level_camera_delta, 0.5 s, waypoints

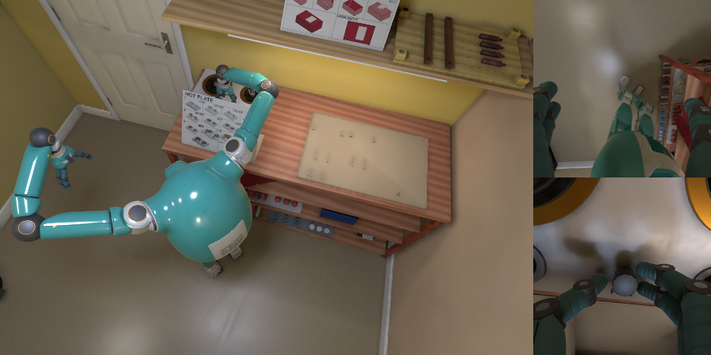R -180 1360 1182, 0 100 2, 99 0 -12, 30, tips 0 -24 145, 12 22 146, -12 23 146. L -730 1125 603, 0 100 0, 37 0 93, 126, tips 0 75 145, 12 -74 147, -12 -74 147. Base. Camera 2313, 3 89 46, 100 -3 0

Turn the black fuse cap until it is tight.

R501500497500377498501t500501500i500500500m500500500 L500500500
